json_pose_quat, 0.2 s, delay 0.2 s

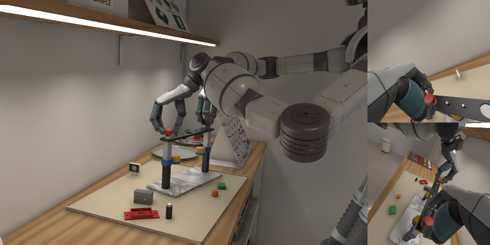R 619 77 1065, 0 0 -100, 34 94 0, 23, tips 21 36 152, 34 80 154, 9 80 154. L 707 321 1064, -1 2 -100, -97 -25 0, 22, tips 22 -36 153, 34 -78 155, 9 -78 154. Base. Camera 304 1468 1327, 28 -94 -19, -95 -30 5
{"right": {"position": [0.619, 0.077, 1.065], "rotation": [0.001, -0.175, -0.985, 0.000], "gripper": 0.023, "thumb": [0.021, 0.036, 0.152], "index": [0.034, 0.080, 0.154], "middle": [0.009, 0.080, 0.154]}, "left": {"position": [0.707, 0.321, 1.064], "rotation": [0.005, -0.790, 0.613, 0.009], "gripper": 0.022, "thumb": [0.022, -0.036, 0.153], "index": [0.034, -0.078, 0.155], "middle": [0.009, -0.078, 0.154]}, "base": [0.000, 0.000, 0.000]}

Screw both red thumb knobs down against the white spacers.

{"right": {"position": [0.618, 0.077, 1.063], "rotation": [0.002, -0.458, -0.889, 0.001], "gripper": 0.008, "thumb": [0.022, 0.045, 0.150], "index": [0.033, 0.075, 0.153], "middle": [0.009, 0.075, 0.153]}, "left": {"position": [0.708, 0.322, 1.063], "rotation": [0.002, -0.571, 0.821, 0.005], "gripper": 0.007, "thumb": [0.023, -0.046, 0.150], "index": [0.033, -0.072, 0.153], "middle": [0.009, -0.075, 0.152]}}
